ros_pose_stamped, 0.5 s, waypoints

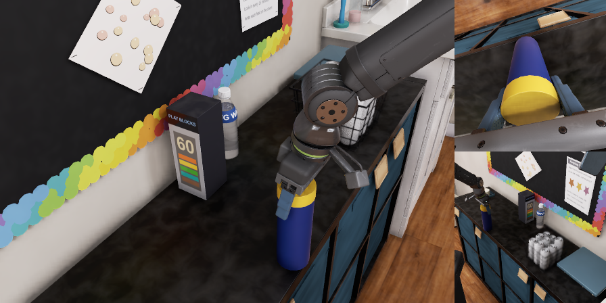R 418 -198 154, 14 -16 -98, 76 65 0, 66. Camera 642 316 664, -17 -79 -59, -97 25 -6
pose: {position: {x: 0.4180, y: -0.1985, z: 0.1536}, orientation: {x: 0.416, y: 0.903, z: -0.044, w: 0.096}}
gripper: {position: 0.0665}

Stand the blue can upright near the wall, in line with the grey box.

pose: {position: {x: 0.4176, y: -0.1983, z: 0.1920}, orientation: {x: 0.414, y: 0.904, z: -0.043, w: 0.094}}
gripper: {position: 0.0652}
